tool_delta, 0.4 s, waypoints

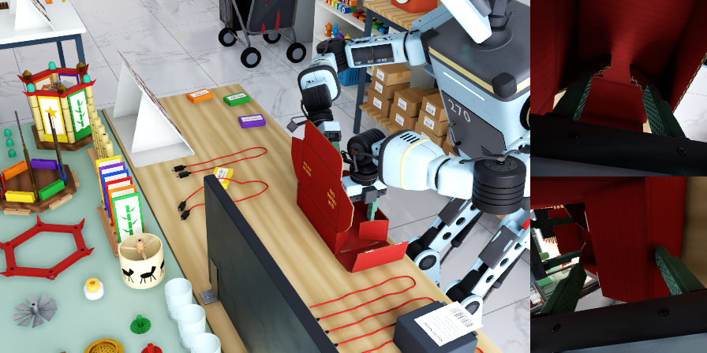R 186 881 1333, 15 67 -73, -35 73 59, 82. L 242 908 1158, -1 100 -1, 93 1 37, 62. Base. Camera 987, 1 56 83, 100 -1 0

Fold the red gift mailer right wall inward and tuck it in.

R500514503503500500470 L502501506499501500499 B500500500
